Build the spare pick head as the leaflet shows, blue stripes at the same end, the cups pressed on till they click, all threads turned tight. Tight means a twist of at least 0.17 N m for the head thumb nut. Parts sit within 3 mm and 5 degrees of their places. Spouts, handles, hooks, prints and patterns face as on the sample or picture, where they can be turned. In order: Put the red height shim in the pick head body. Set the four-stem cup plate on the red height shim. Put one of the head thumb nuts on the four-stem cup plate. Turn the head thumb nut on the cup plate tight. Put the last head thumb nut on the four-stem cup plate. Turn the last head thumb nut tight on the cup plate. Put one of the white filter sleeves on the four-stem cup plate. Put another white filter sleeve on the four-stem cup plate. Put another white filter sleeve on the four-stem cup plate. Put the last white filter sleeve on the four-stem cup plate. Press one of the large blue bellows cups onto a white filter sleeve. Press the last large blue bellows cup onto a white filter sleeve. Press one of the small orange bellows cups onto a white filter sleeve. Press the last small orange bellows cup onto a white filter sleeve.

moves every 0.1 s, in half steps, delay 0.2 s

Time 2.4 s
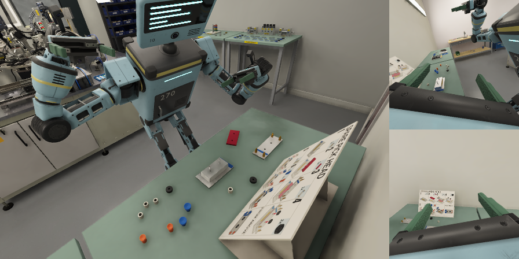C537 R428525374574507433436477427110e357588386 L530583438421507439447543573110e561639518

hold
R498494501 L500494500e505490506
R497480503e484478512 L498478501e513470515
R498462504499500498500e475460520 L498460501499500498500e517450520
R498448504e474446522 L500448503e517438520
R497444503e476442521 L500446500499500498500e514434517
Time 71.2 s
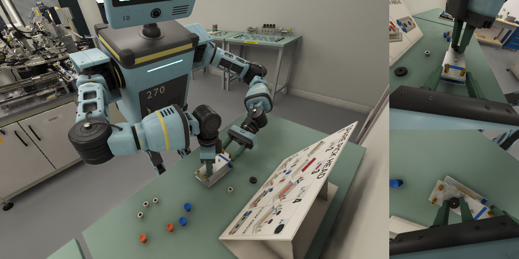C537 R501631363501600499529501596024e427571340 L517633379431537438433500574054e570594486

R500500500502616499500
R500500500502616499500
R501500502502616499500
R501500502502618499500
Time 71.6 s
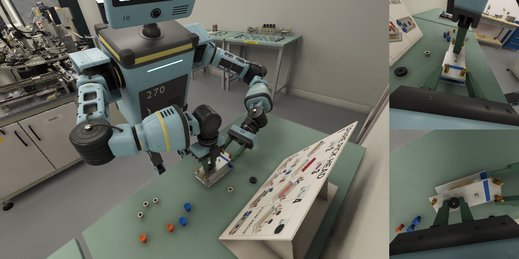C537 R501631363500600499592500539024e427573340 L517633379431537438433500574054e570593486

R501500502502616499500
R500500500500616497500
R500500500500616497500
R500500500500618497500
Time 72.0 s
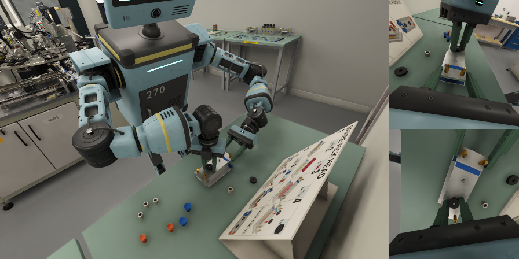C537 R501631363500600499589500454024e427576341 L518633379431537438433500574054e570594486

R500500500500618497500
R500500500500616497500e497508503
R500500500500616497500
R500500500499616498500
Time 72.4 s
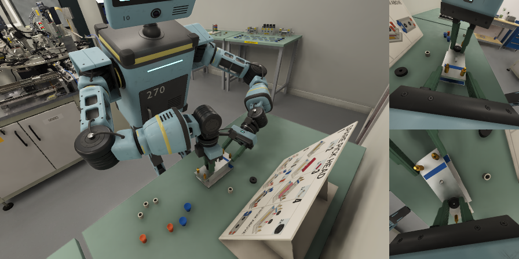C537 R501631363500600500520500402024e427579341 L518634379431537438433500574054e570593486

R500500500499616498500
R503500500499616498500
R502500499499618498500
R502500499499614498500
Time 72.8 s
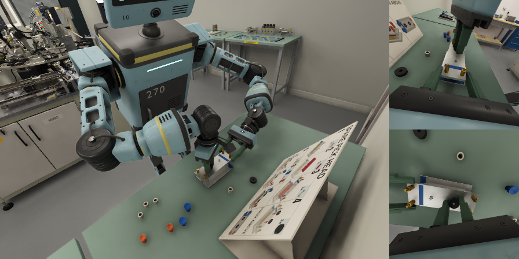C537 R501631363500600500430500428024e427582342 L518634379431537438433500575054e569593486

R500500500500464500500 L500500500500500500500
hold
hold
hold
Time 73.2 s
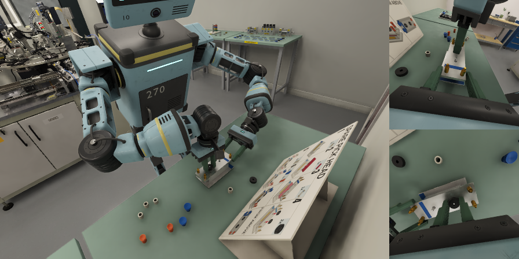C537 R501631363501600500429500429024e427583342 L518634379431537438433500574054e569593486

hold
R500500500500534500500
R500500500500564500500
R500500500500550500500
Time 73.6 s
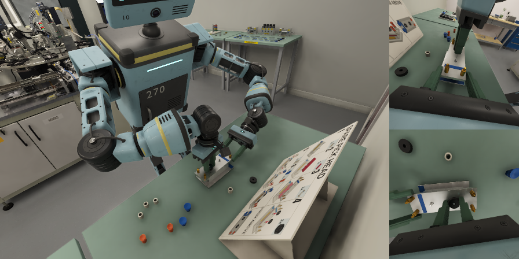C537 R501631363500600500427500432024e427583342 L518634379431537438434500575054e569593486

hold
hold
hold
R500500500500502500510
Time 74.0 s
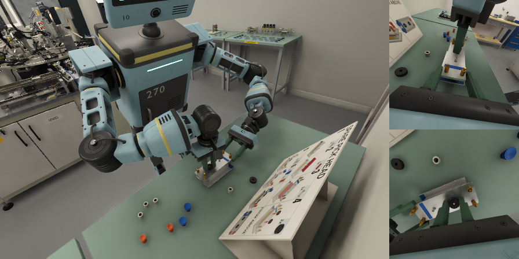C537 R501631363501600500414500448024e426584343 L518634379431537439434500575054e569593486

hold
hold
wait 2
R500500500
hold
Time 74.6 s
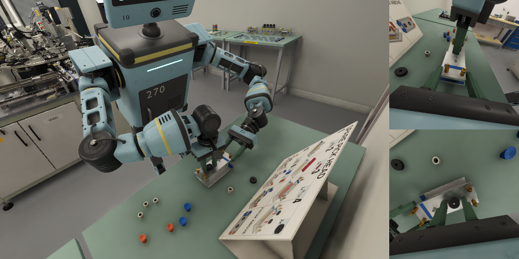C537 R501631363501600500414500449034e427584343 L518634379431537438433500575054e569593486

hold
R504486499
R510474496500498500500
R529474493500478500500
R552484489500456500500
R569498485500434500500
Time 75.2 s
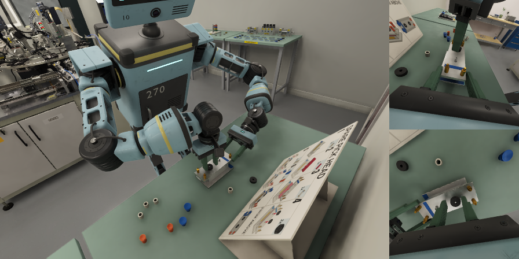C537 R506626362500600500420500440034e429582343 L518634379431537438433500575054e569593486

R576512484500418500500
R578520485498412501500
R579524484499412498500
R578526483499414498500
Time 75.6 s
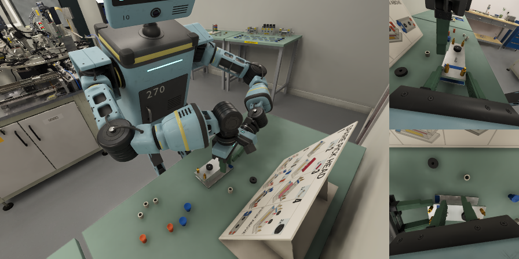C537 R520628359499600500461500408034e443578349 L518634379431537438433500575054e569593486

R572524482499416498500
R562520486499428498500
R549516489499444498500
R533510492499464498500
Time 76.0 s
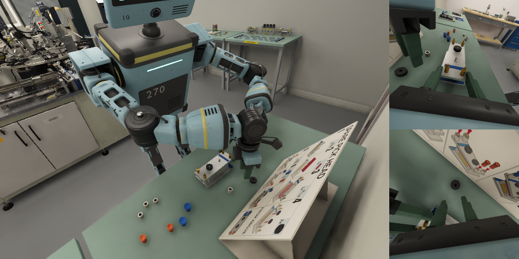C537 R535634356499600500521500402034e458575361 L518634379431537438433500575054e569593486

R517506496499480498500
hold
R502502499500498500500
hold
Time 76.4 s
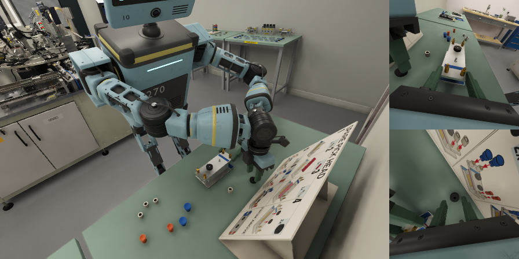C537 R540635355500600500539500408034e464574367 L518634379431537438433500575054e569593486

hold
hold
R500512500500500500504
R502524499
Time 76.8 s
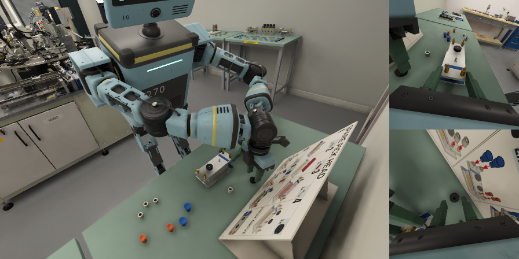C537 R540635355500600500539500408034e464574367 L518634379431537438433500575054e569593486

R500530500
R501528502
R500520500
R500510500
